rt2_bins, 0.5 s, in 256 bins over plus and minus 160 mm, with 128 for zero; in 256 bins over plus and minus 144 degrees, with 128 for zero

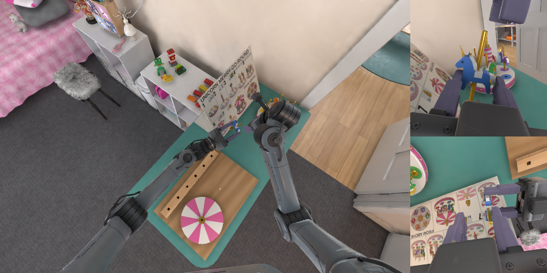R 489 -224 253, 28 17 -94, -57 82 -2, 40. L 520 -174 167, 45 -89 5, -84 -44 -34, 48. Base. Head -6 69. Camera 216 -6 886, 36 -4 -93, -10 -100 0

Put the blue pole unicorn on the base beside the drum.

0 135 142 132 130 129 124 146 129 128 129 128 128 128 153 128 128 128 128 128
